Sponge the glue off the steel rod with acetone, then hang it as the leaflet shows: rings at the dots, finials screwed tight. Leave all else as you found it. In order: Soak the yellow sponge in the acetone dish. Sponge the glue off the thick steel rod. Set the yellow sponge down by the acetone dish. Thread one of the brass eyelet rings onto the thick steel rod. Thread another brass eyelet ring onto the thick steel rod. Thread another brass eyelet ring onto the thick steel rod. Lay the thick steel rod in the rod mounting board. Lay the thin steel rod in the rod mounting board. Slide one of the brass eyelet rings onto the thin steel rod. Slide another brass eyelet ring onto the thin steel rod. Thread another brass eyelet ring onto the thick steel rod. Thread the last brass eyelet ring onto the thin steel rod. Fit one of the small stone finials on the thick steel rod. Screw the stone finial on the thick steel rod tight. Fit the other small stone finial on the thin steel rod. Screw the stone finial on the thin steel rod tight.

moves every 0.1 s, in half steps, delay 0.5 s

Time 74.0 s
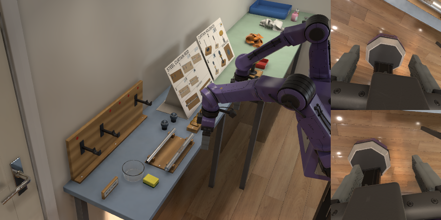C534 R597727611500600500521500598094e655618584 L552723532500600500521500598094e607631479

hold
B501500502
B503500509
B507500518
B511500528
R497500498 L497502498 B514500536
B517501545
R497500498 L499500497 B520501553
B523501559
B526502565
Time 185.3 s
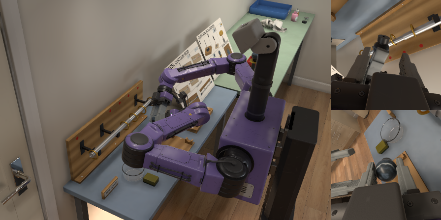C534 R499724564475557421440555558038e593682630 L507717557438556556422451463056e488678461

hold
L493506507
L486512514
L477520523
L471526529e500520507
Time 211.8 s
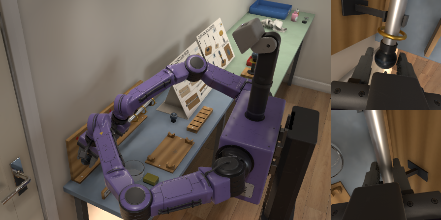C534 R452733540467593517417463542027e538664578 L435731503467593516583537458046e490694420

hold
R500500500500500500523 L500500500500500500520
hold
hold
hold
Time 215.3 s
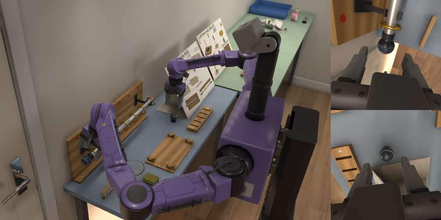C534 R521743625499600499411500545056e605675630 L439719501467593516583537458066e490689418

hold
R501514498
R501528496
R501544496
R501550496
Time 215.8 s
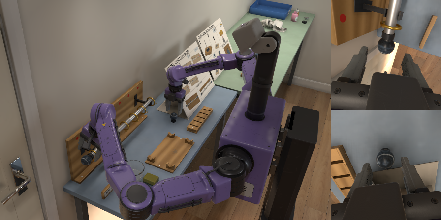C534 R522753627500600499411500545056e603677630 L439719501467593516583537458066e490689418

R501548498
R503542499
R502528501
hold
hold
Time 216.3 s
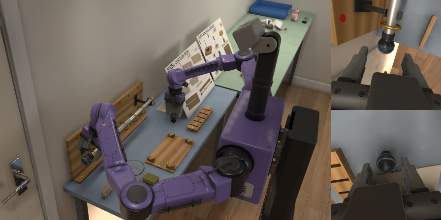C534 R522757626500600499411500545056e602677630 L439719501467593516583537458066e490689418

hold
hold
R500498500500500500460
R500498500500500500460
R500500500500500500460
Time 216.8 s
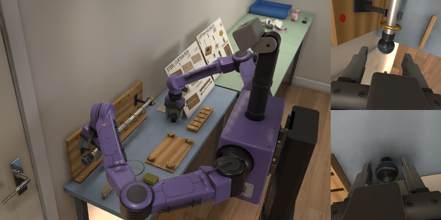C534 R522764626500600499411500545056e600679631 L439719501467593516583537458066e490689418

R498500499500500500490
R498500499500500500490
R500500500500500500490
R500500500
hold
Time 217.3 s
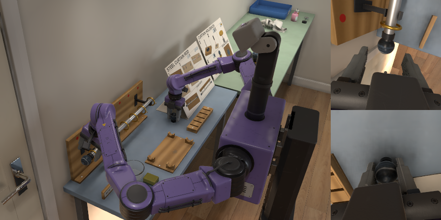C534 R522764626500600499411500545038e600679631 L439719501467593516583537458066e490689418

hold
hold
hold
R500486500
R500470500e512500501
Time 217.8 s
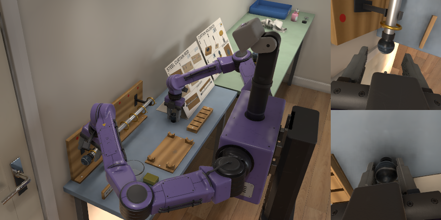C534 R522764626500600499411500545038e600679631 L439719501467593516583537458066e490689418

R499440497500502500500e517492500
R498418489500508500500e516486498
R487416458500530500500e498474496
R476428421501556498500e476464493
R466446390501578498500
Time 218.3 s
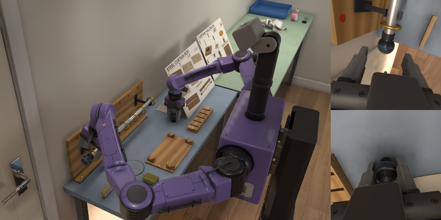C534 R522763626500600499411500545038e600679631 L439719501467593516583537458066e490689418

R459458374501590498500
R452470367500596500500
R448478366500600500500e405440465
R439490372499600502500
R430498375499600502500
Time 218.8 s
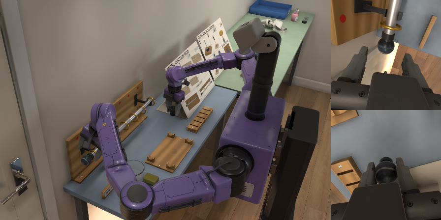C534 R520749619500600500421500561038e602675630 L439719501467593516583537458066e490689418

R420510379497600501500
R415518383499598502500e379464418
R419528395499590502500e389482418
R429538411499576502500
R452554439499552502500
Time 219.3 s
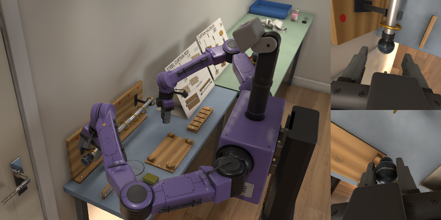C534 R511744595500600501469499595038e585663624 L439719501467593516583537458066e490689418

R472568467499530502500
R487572487
R495568497e478536497
R500554500
R500538500
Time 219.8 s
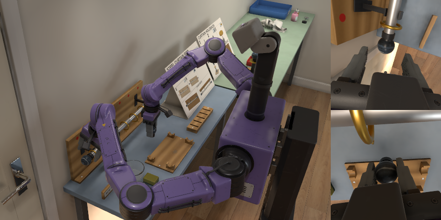C534 R494749571501600500537499593038e561657609 L439719501467593516583537458066e490689418

R500520500
hold
hold
R500502500499500502517
hold
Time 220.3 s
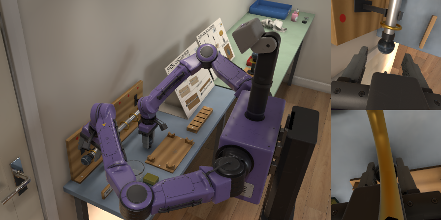C534 R492762569501600500545500589038e553662604 L439719501467593516583537458066e490689418

hold
hold
hold
hold
L514502504500496500500
